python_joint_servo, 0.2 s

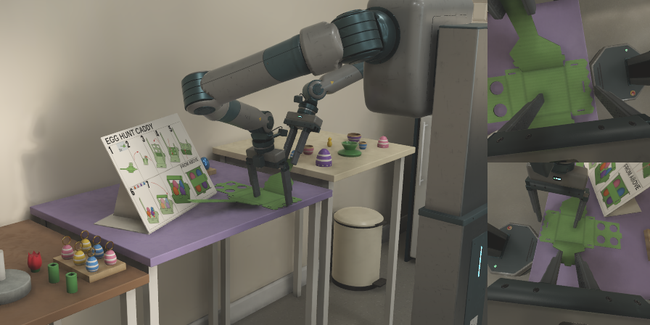R joints 75 44 -106 103 -89 42 -36, 556 -121 104, 0 50 -87, 100 -1 0, 34. L joints 69 24 -107 100 -111 58 -9, 502 27 19, -4 -20 -98, -100 1 4, 128. Torso joints 844. Base. Camera -778 1526 661, 66 -70 -26, -73 -69 0
right.servo_j([1.316, 0.761, -1.845, 1.797, -1.554, 0.731, -0.629])
right.gripper.move(0.034)
left.servo_j([1.198, 0.422, -1.862, 1.742, -1.934, 1.015, -0.159])
left.gripper.move(0.128)
torso.move(0.844)
base.move(0.000, 0.000, 0.000)

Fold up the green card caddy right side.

right.servo_j([1.362, 0.672, -1.853, 1.821, -1.599, 0.736, -0.483])
right.gripper.move(0.032)
left.servo_j([1.197, 0.421, -1.862, 1.735, -1.922, 1.014, -0.170])
